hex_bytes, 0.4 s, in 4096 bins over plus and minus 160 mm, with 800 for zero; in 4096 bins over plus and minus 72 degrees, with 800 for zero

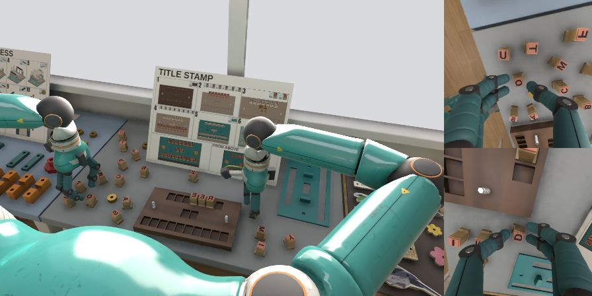R 87 614 524, 1 100 0, -2 0 100, 25, tips 0 -22 145, 12 21 146, -12 20 146. L -357 589 559, 0 100 0, 48 0 88, 28, tips 0 23 145, 12 -22 146, -12 -22 147. Base. Camera 1451, 1 63 78, 100 -1 0

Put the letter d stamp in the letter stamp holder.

801801815800800800DC480083D8048007BC7F98007D1809800800800800800800C6F800800800800800800800800800800800800
